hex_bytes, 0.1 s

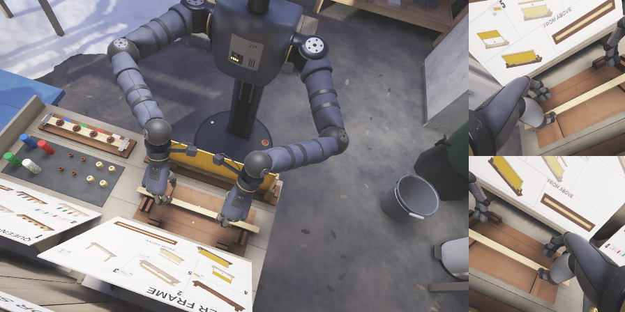R -121 821 295, 20 98 4, -30 10 -95, 31, tips 15 24 124, 23 69 125, 7 69 125, -10 40 66, -22 39 60. L 52 821 241, -14 98 15, 30 -10 95, 31, tips 15 -24 124, 23 -70 125, 6 -70 125, -10 -40 66, -21 -39 59. Base. Camera 938, 9 88 47, 99 -10 0

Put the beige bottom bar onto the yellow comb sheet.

7EA80E887800800800AE78008008008008008008008008008008008008008008007EA7F78897E67ED806AEF800800800800800800800800800800800800800800800800800800
